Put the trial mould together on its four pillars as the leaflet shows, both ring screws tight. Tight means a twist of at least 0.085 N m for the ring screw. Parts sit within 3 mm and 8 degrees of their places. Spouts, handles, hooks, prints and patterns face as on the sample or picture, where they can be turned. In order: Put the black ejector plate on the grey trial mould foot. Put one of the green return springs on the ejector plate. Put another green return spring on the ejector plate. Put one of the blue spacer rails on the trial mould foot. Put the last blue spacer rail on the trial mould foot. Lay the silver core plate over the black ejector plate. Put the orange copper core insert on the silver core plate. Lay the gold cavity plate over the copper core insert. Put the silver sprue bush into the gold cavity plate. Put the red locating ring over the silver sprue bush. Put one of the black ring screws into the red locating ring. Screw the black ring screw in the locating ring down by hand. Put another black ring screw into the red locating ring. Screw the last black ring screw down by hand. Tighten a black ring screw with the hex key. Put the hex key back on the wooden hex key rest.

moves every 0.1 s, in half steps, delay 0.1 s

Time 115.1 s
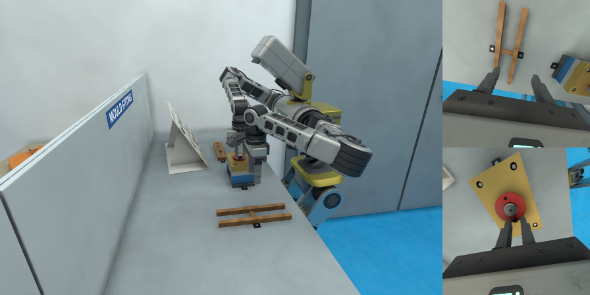C522 R518612499501600500600499492019e511536568 L526605445500600500487500599066e580567401

hold
R500496500
R500482500
R497468506500498500500 L500500502500500500460
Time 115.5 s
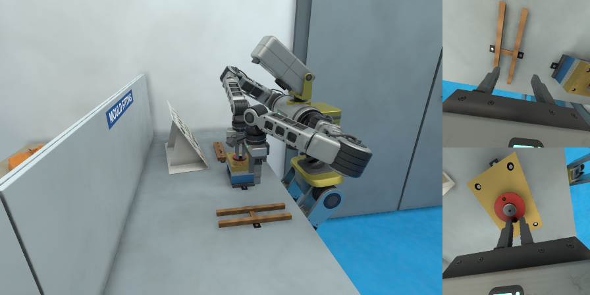C522 R518611499501600500600499490015e511536567 L526605445500600500487500599066e580567401

R490468531500494500500 L499504518500500500460
R482476558500490500507 L496506540500500500460
R475494579500490500500 L495510568498500500483
R471512591500488500500 L493512590e427474518
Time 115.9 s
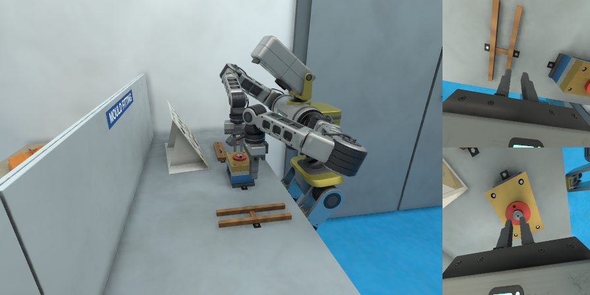C522 R515605507501600500600499495022e511533575 L525606451500600500487500599014e577567401

R470522597500488500500 L494514602e413470528
R470524597502488500500 L493514606e403472541
R470524597502488500500 L495516606e400480551
R470524597502486500500 L494514600e407480558
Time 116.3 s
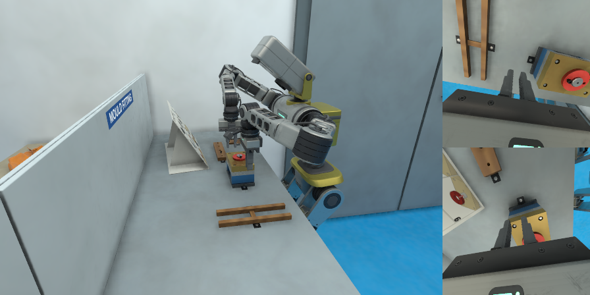C522 R509610528500600500600500504022e510536595 L524609474500600499487501599014e558561408

R470522597500486500500 L494510586e423482556
R471520595500488500500 L493508568
R471522595502488500500 L495504552
R471524593502488500500e536528578 L494502540
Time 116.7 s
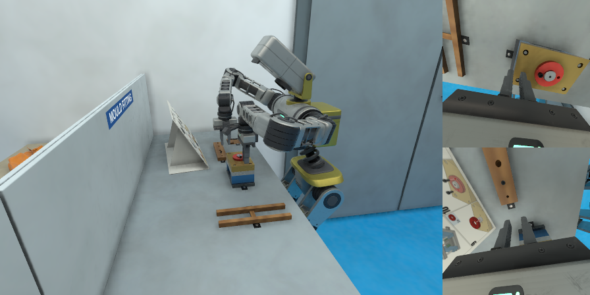C522 R502614549500600500599500514022e513542616 L523611491500600499487501599014e541557420

R474530585502488500500 L494500527
R478534570500490502500 L493500519
R486534540500494502500 L485500508
R494528513502496500500 L474500500
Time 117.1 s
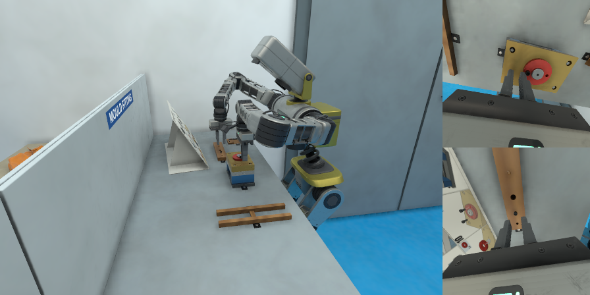C522 R497621566500600500598500522022e521549631 L522611496500600499487501599012e535556426

R498518502 L462500497502500500500
R498510502 L464500499
L483500494
R500502500 L504500488
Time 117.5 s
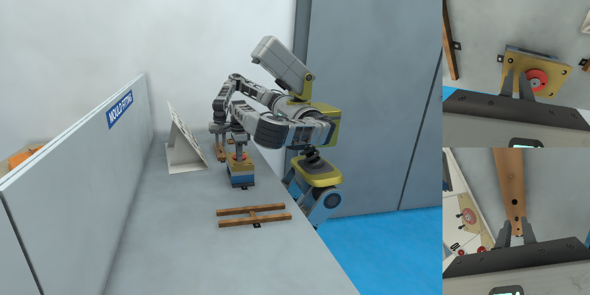C522 R497625567500600501597500523022e520551632 L516611495501600499487501599014e534557426

L529500492
R500500500 L540500504e506490497
L527500512
L504500515
